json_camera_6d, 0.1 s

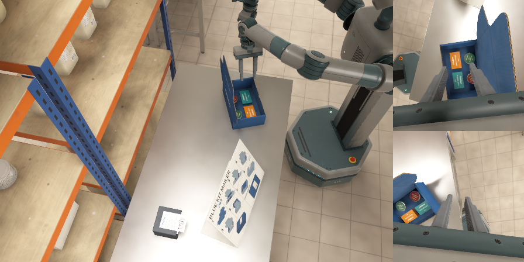R 250 -529 1885, -8 53 85, 53 -70 48, 30. L 254 -267 1709, 10 75 66, -98 17 -4, 53. Base. Camera 1626, -5 -51 -86
{"right": {"position": [0.250, -0.529, 1.885], "rotation": [-0.846, -0.485, 0.222, 0.527, -0.699, 0.483], "gripper": 0.030}, "left": {"position": [0.254, -0.267, 1.709], "rotation": [0.144, 0.641, -0.754, -0.984, 0.172, -0.042], "gripper": 0.053}, "base": [0.000, 0.000, 0.000]}

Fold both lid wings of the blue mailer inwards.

{"right": {"position": [0.220, -0.512, 1.892], "rotation": [-0.736, -0.599, 0.316, 0.675, -0.609, 0.417], "gripper": 0.033}, "left": {"position": [0.266, -0.223, 1.657], "rotation": [0.158, 0.689, -0.708, -0.983, 0.180, -0.045], "gripper": 0.053}, "base": [0.000, 0.000, 0.000]}
